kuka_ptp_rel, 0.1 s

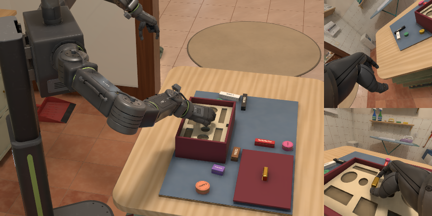R joints 84 78 -111 124 13 -44 129, 512 -289 96, 39 43 -81, 83 -54 12, 15, tips 12 19 104, 13 58 105, 5 37 52, -8 35 47, -18 35 42. L joints 99 67 -93 131 66 -69 57, 464 198 212, 0 0 -100, -98 22 0, 32, tips 13 -8 104, 12 -70 106, 5 -37 62, -9 -34 55, -18 -33 50. Torso joints 746. Base. Camera -162 -1744 1180, 28 79 -54, 94 -34 -2

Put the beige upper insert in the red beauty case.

R: PTP_REL {A1 -0.58, A2 -0.20, A3 0.00, A4 -0.26, A5 -0.81, A6 0.11, A7 0.64}
R: GRIP(0.4)
L: GRIP(32.3)
